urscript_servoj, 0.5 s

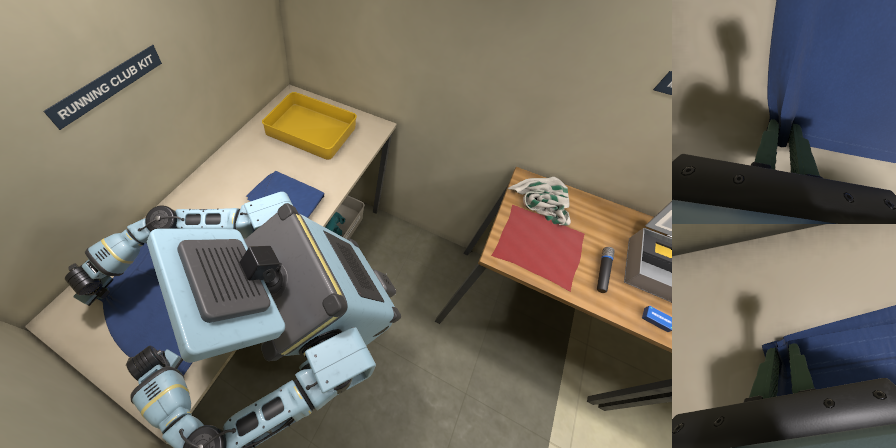R joints 124 32 -112 50 85 -71 74, 708 -413 18, 19 -29 -94, -80 -60 2, 15. L joints 121 10 -98 83 -90 81 -160, 526 -3 15, 1 0 -100, -80 -61 -1, 15. Torso joints 343. Base. Camera 143 403 1204, -25 -50 -83, -90 44 0
servoj([2.1698, 0.5633, -1.9487, 0.8727, 1.4795, -1.2368, 1.2944]) # right
rq_move(221) # right
servoj([2.1133, 0.1692, -1.7177, 1.4452, -1.5693, 1.4220, -2.7847]) # left
rq_move(221) # left
set_torso([0.343])
set_base([0.000, 0.000, 0.0000])

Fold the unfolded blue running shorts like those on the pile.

servoj([2.1676, 0.5788, -1.9522, 0.8906, 1.4737, -1.2388, 1.2959]) # right
rq_move(239) # right
servoj([2.1089, 0.1607, -1.7224, 1.4547, -1.5748, 1.4194, -2.7659]) # left
rq_move(238) # left
set_base([0.000, 0.000, 0.0003])
